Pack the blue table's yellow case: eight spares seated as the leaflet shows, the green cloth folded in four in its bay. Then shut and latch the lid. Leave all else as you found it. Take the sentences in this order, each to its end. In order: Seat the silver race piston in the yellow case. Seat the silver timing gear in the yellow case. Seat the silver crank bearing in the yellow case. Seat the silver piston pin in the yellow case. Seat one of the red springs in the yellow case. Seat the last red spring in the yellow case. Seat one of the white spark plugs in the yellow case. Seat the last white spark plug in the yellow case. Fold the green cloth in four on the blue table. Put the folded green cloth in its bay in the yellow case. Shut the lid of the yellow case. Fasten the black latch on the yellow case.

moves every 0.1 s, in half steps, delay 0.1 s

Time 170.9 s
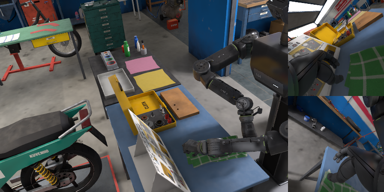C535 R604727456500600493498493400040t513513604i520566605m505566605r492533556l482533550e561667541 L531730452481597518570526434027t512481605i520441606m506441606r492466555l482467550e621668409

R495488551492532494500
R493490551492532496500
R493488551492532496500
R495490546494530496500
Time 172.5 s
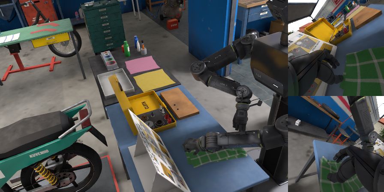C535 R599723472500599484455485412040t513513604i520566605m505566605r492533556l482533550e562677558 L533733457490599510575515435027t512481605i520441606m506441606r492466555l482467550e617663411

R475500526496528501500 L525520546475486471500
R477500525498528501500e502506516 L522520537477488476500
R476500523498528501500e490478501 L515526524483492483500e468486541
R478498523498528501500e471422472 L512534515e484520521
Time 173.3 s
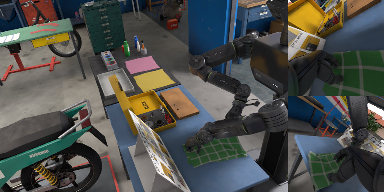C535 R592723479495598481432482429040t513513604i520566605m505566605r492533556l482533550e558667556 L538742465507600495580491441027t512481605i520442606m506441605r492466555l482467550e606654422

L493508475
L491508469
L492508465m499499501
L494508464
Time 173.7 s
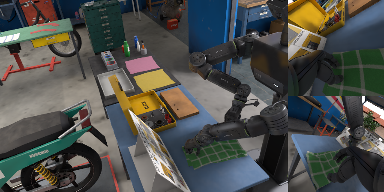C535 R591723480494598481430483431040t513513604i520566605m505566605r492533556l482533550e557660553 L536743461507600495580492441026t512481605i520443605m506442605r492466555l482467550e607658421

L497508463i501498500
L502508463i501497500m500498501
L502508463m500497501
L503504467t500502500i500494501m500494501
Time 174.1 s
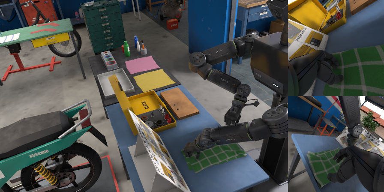C535 R591723480494598481430483431040t513513604i520566605m505566605r492533556l482533550e557660553 L535743456507600495580492441026t512481605i520442605m505443605r492466555l482467550e609660419

L504490475t500507500i500489501m500488501
L505472485500498500500i500489501m499488501
L514450491503494501500i500490500m499490501e511454477
L523432494504488505500i500498500m500497500e516432469
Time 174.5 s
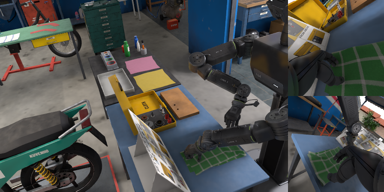C535 R591723479494598481430483431040t513513604i520566605m505566605r492533556l482533550e557660553 L536741452507600495581491441042t512486605i520432606m505432606r492466555l482467550e611660417

L543434489505476509500i500503500m501503500e535428454
L559450488508468512500e547440447
Re499500503 L571464485513460512500i500504500e570478435
L578470487516458516500e589514428
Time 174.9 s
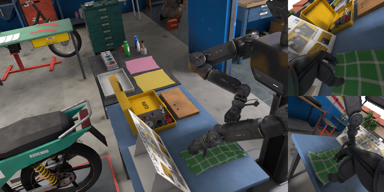C535 R591723479494598481430483431040t513513604i520566605m505566605r492533556l482533550e557660553 L542731450502600498588497452042t512488605i520433606m506433606r492466555l482467550e616649410

L578472485516456516500e606544427
L577472483515456518500e609552436
L572472483514456516500
L568472482512460517500
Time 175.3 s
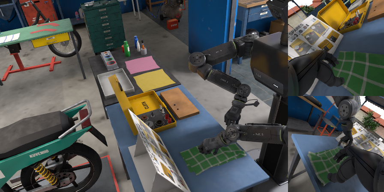C535 R591723479494598481430483431040t513513604i520566605m505566605r492533556l482533550e557660553 L554727448493600507596509474041t512488605i520435606m506434606r492466555l482467550e631653398

L555478487509466514500
L541484490508476510500
L524492496504486505500
hold
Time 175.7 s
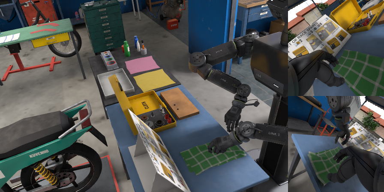C535 R591723479494598481430483431040t513513604i520566605m505566605r492533556l482533550e557660553 L562723446484598510598517493041t512488605i520435606m506434606r492466555l482467550e645659393

hold
hold
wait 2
R499498503 L501498502 B499500500
R494498502 B497501500
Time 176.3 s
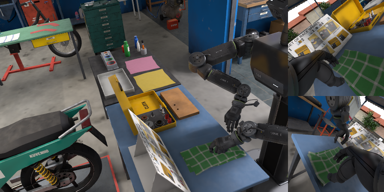C535 R591723479494598481430483431040t513513604i520566605m505566605r492533556l482533550e557660553 L563723446484598510598517494041t512488605i520435606m506434606r492466555l482467550e647659393

R490498501 B495502500
R488498502 B494502500
R484498502 B493502500
R479500501 B491503500
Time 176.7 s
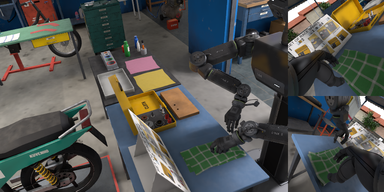C535 R591723479494598481430483431040t513513604i520566605m505566605r492533556l482533550e559660554 L565723446484598510598517494041t512488605i520435606m506434606r492466555l482467550e649659393

R475500500 B489503500
R473500501 B488504501
R470498500 B488504501
R466498501e496482518 B487505500
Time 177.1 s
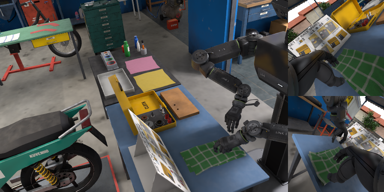C535 R592723479495598481430483430040t513513604i520566605m505566605r492533556l482533550e562659557 L569723446484598510598517494041t512488605i520435606m506434606r492466555l482467550e653659393

R461498499 B486504500
R460498501 B485505500
R460498501 B484505501
R458498502 B483505500
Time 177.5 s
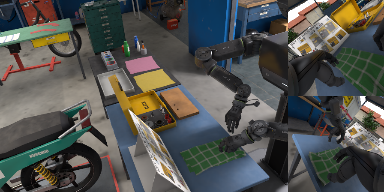C535 R591723479495598482430483430040t513513604i520566605m505566605r492533556l482533550e568656560 L575723446484598510598517495041t512488605i520435606m506434606r492466555l482467550e659659393

R457500498 B483505500
R456500501e499484515 B483505500
R456500501 B484506501
R458498500 B484505501
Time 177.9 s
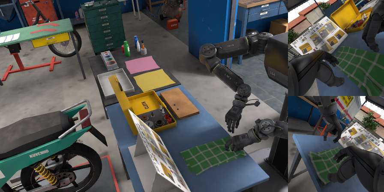C535 R592723479495598481430483430040t513513604i520566605m505566605r492533556l482533550e575654564 L583723446483598510598517495041t512488605i520435606m506434606r492466555l482467550e667659394

R457498498 B484505500
R458498500 B484505500
R460498501 B484505500
R462498501 B485505501
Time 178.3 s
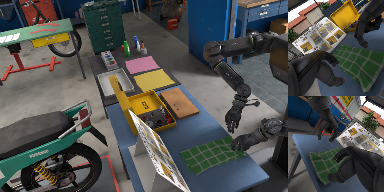C535 R591723479495598481430483430040t513513604i520566605m505566605r492533556l482533550e581652567 L589723447484598510598517495041t512488605i520435606m506434606r492466555l482467550e674659394

R464498500 B486504501
R466498499e499490504 B488504500
R468500501e500490500 B489504500
R471500502 B490504500
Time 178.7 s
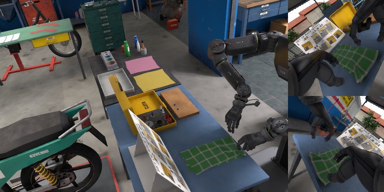C535 R592723479495598481430483430040t513513604i520566605m505566605r492533556l482533550e587651568 L596723447483598510598517495041t512488605i520435606m506434606r492466555l482467550e680659394

R475500500 B490503500
R481498500 B492502500
R484498502 B494502500
R485498501 B495501500
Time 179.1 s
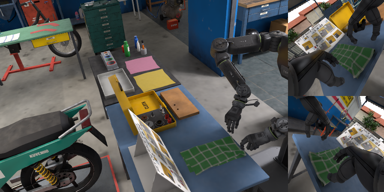C535 R591723479495598481430483430040t513513604i520566605m505566605r492533556l482533550e591650569 L600723447483598510598517495041t512488605i520435606m506434606r492466555l482467550e684659394

B496501500
R496498501
hold
hold
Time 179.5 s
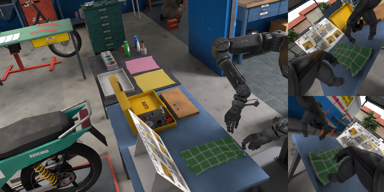C535 R591723479495598481430483430040t513513604i520566605m505566605r492533556l482533550e593649569 L602723447483598510598517495041t512488605i520435606m506434606r492466555l482467550e686659395

hold
hold
hold
R501506504502500495500 L499506509501500496500
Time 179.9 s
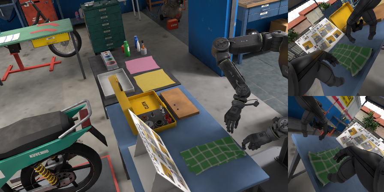C535 R591723479495598481430483430040t513513604i520566605m505566605r492533556l482533550e593649570 L601723447484598510598517495041t512488605i520435606m506434606r492466555l482467550e686659395

R498518507505500490500 L496518518502500489500
R495536515510500481500 L489536536503500480500
R492550520515500476500 L484550546505500473500
R492558520516500473500 L485558552506502468500
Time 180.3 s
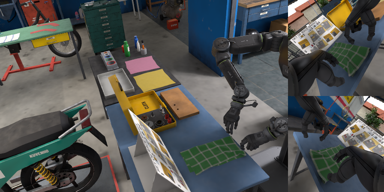C535 R590726480501599485430490430040t513513604i520566605m505566605r492533556l482533550e593650569 L601727450490599512599510495041t512488605i520435606m506434606r492466555l482467550e682660396

R493558517514500474500e500502475 L487560547506502470500
R496558512510500481500e500514477 L492558532
R501556508e501522478 L496556518503500490500
R502552506 L501552508
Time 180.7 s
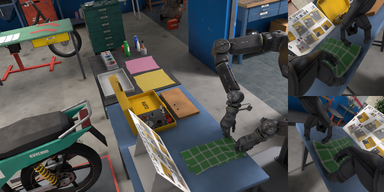C535 R589736483514599492429505430040t513513604i520566605m505566605r492533556l482533550e593650566 L599737457505599515600496494041t512488605i520435606m506434606r492466555l482467550e671662401

R503542503 L503542503
R505526502 L507528502
R510514505499500503500 L510514503499500503500m500501500
R512508504492500513500 L514514504496500512500
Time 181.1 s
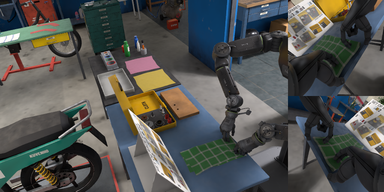C535 R590743484515599493429506430040t513513604i520566605m505566605r492533556l482533550e593655565 L599743458505599515600496494040t512488605i520435606m506434605r492466555l482467550e670666403

R510510505485500524500m500500501 L513516502494500525500
R510512505480500535500 L511518502492498537500e545556497
R510514505476502540500t500502500i500498500m500498501 L513518502490498544500t500497500i500502500m499501501e555566500
R512514504475502543500t500504500m500499500 L514518504491496548500t501495500i500503500e559570505
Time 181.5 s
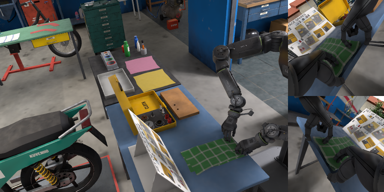C535 R591744484501599486430491430040t513513604i520566605m506566605r492533556l482533550e594661569 L600744458491599512599510494040t512488605i520435606m506435604r492466555l482467550e674671402

R514514504473504544500t501509499i499496500m500497500r500500498l501500499 L517518505490496550500t500498500m500499501e563574510
R516514503474504545500t500503500i500497500m500496500r500501500l501500501 L517518507490496550500t500497500m500500501
R518512504471506544500t500504500m500497500l500499500e531574515 L518516509492496549500t500492499i499505499m500504500r500500499l500500499
R518510504470504542500t500509499i500495500m500495500r500501498l500500499 L518516509495496551500t501486497i499509498m500508499r500500497l500500498
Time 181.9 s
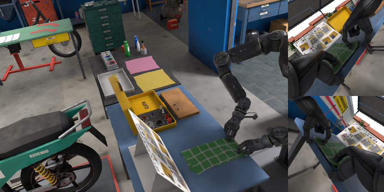C535 R592745484477593472434464434033t513518604i520563605m505564605r492534555l482533550e598674574 L601745459464593506593537495038t512484605i520435606m505433605r492466555l482467550e684682403

R518510504467504539500t500510498i499495499m500495499l500500498 L517514507497496550500l501500498
R516508503467502537500t501512498i499493499m500493499 L515512507498498549500t501494499i500506500m500505500l501500498
R516506503468502535500t500504500i500496500m500496500r500500498l501500498 L513510506501498546500t500498500i500504500r500500498l501500498
R513504502470500530500t500502500i500497500r500500498l500500498e540558511 L513508506502500542500t500499500i500504500r500500498
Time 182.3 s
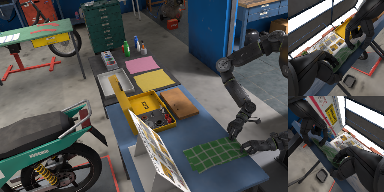C535 R594746484458580458443440444021t513525603i519559605m505559604r492534553l482533548e603684576 L603747460440580503580560496025t513476603i520439605m505438605r492466552l483467548e693692407

R513504502475500526500t500502500i500497500m500498500r500500498e541554515 L511506507502500535500t500498500i500505500m500503500r500499498
R511502502480500520500t500503500i500496500m500498500l500501499e538546516 L511504507501502527500i499506499l500499499
R510498503484500516500m500498500e529534511 L511500507501502521500t500497500m500503499
R507496502t500504499i500495499m500497499e517520507 L508496506t500497499i499506499m500504499
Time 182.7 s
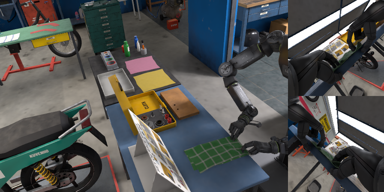C535 R596747484448567448452426452016t514528603i520556605m505557604r492534551l482534546e609693578 L604747461426567504567574496022t513475603i520441605m505440605r492465550l483467546e697698411

R504494501t500505499i500495499m500496499r500501499 L506494504500500506500t500496499i500506499m500504499
R506490500t499500501i500496500m500497501r500499505l500499504 L506492504t499503501i501501500m500500501r500501505l500501504
R506486500 L506488504t499502502i501504500m500503501
R506482500t499494502i500497501m500497502 L504484505t499501502
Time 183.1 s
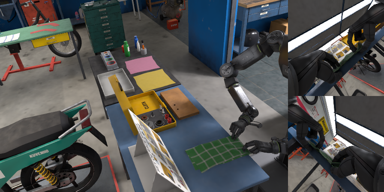C535 R596746484446564446454423455009t513530603i520552605m505553605r492534553l482533548e612695579 L604746461424564504564577496017t513473603i520445605m505443605r492466553l482467548e698699411

R504480501i500496500m500495500 L503480503t500498501m500504501
Ri500495500m500495500 Lt500496500i500504500m500505500
R503490501t500498500i500495500m500494500 L503488501t500495500i500504500m500505500
R500488500i500495500m500495500 L501488502t500495500m500506500
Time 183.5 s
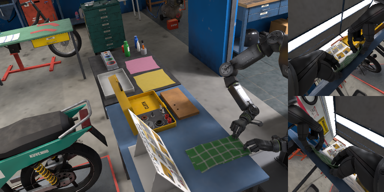C535 R597743484446564446454423455009t512526605i520547605m505548605r492533556l482533550e611695580 L605744462424564504564577496011t513472605i520449605m505448605r492466555l482467550e699698411

R500482500i500495500m500494500 L501480502t500495500i499504500m500505500e495490491
R502472499i500495500m500494500 L501470502t500495500i499504500m500505500
R503466501i500495499m500494500 L502466499t500495500i500504501m500506500
R503472501t501506499i499497499m500498499 L502472499t500495500i500505500m500506500
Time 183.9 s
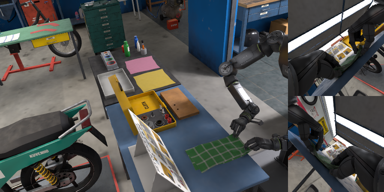C535 R597740484446564446454423455004t512525605i520542606m506541606r492533556l482533550e611694581 L605741462424564504564577496001t513467605i520453605m505453606r492466555l482467550e698697409

Rt501514497i498495498m499495497r500500498l500500499 Lt500493499i500506499m500507499
Rt502520494i498493497m499493495l501500498 Li500508498m500508499
Rt502520493i498492496m499492495r500500497 L501498502t500496498
Rt502520493m498491495l501500498 Lt500493498i499504499m499506497
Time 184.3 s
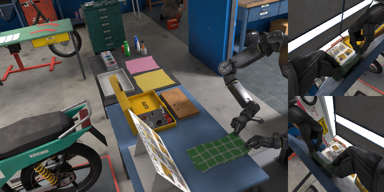C535 R597737484446564446454423455000t513528605i520539605m507540605r492533554l482533548e610693582 L605738462423564504564577496000t513468606i522456606m507456608r492466555l482467550e699695408

Rt502521493r500500498l500500498 Lt500483495i497506498m498509495r500500499l500500499
Rm497490495r500500498l500500498 Lt501475492i496508497m498511493r500500497l500500498
Ri496491496r500500498l500500498 Lt502473490i496511495m498513492l501500498
R500498500t501521492m497489494r500500498 Ll501500498
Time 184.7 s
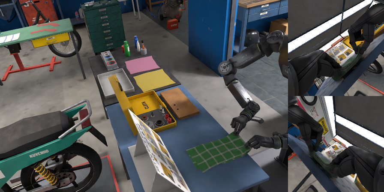C535 R597738484446564446454423455000t513528605i521540605m507541606r492533552l482533546e610693582 L605738462423564504564577496000t511467606i521457606m503457607r492466553l482467549e699695408

Rr500500498l500500498 Lr500500498l501499498
Rr500500498 Li495510496r500500498l500500498
Rm498489494r500501498l500501498 Lr500500498l500500498
Lr500500498l500500498
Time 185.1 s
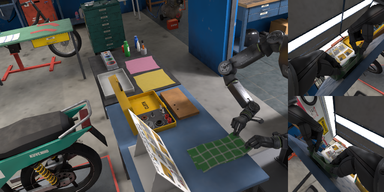C535 R597737483446564446454423455000t514528605i522539605m505540606r492533549l482533544e610693582 L605738462423564504564577497000t512465606i521457606m504458607r492466551l483467546e699696408

Lr500500498
Rr499501499l500501499 Lr500500498l500499498
R501494502502500499500 L500492500499500498500r499499498
R498484501505500496500 L499482498499500492500
R496468499511500490500r500501499e481470507 L495466498499500485500l500499499
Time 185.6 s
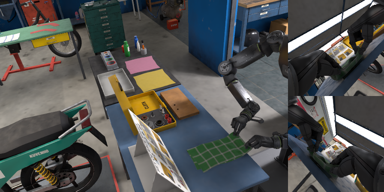C535 R597737483446565446454424454000t514528605i522539605m506540606r491535548l482535543e610692582 L604738462424565504564576497000t512465606i520456606m504458607r492466548l482466544e699695408

R493452498516500484500e473458507 L492452496499500479500r500499499
R490440497519500481500r500501499e469448507 L490440497499500473500
R490436497520500480500r500501500e469444507 L490436497498500471500r500499499
R493434498520498478500e470442504 L491434499498500469500
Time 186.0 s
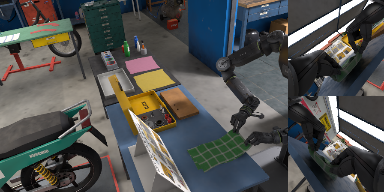C535 R595730483452573452448432449000t514528605i522539605m506540606r492536547l482535542e606687582 L603731461432573504573568497000t512465606i520456606m504458607r492465547l482465543e698691405

R496438499520498478500e469440502 L494436500498502469500
R496440501519498476500 L497438499499502468500
R498442501519498476500 L500442500502504470500
R501444502518498474500 L502444499502504470500
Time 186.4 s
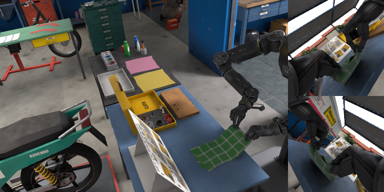C535 R594721483462583460441445442000t514528605i522539605m506540606r492536547l482535542e602678583 L602721461445583504583555496000t512465606i520456606m504458607r492464547l482465543e693683401

R503446501518498474500 L503446501502504470500
R503446501518496474500 L503446501502502470500
R503446501518496474500 L503448501504502469500
R503452501517496477500e482434491 L503452501503502471500e471442489
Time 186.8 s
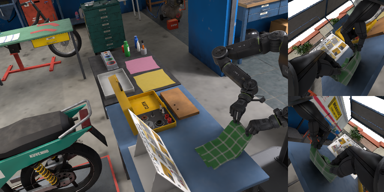C535 R595713483474591468435460436000t514528605i522539605m506540606r492536547l482535542e598669582 L603713461460591506591541496000t512465606i520456606m504458607r492464547l482465543e689675398

R503460503515498482500 L503460501502504476500
R503470503511498488500 L503470501500502483500
L503482501500502489500
hold
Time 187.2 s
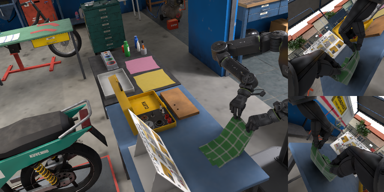C535 R595707483484595475432471433000t514528605i522539605m506540606r492536547l482535542e596660581 L603708461471595508596529495000t512464606i520455606m504458607r492464547l482465543e685667397

R501496504501500497500
hold
R501498502
hold
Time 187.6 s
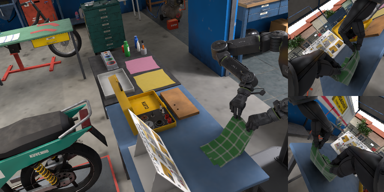C535 R595707483485596476432472432000t514528605i522539605m506540606r492536547l482535542e595659581 L603707461473596508596528495000t512464606i520455606m504458607r492464547l482465543e684666397

R501500502
R494504500503500497500 L494504496501500496500
R484512497506500492500 L485510493500500489500
R469520492511498483500 L471520489503500480500
R457528488514498478500 L459528485503502473500
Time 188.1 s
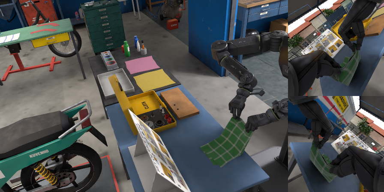C535 R594708482488597477431475432000t514528605i522539605m506540606r492536547l482535542e595659581 L602708461476597509597525495000t512464606i520455606m504458607r492464547l482465543e683665397

R448532485516498473500 L449532482506502470500
R443534482515498471500 L442532480506502468500
R433530479516500473500 L433528477506502470500
R422526477515500476500e492478452 L423526474505500473500
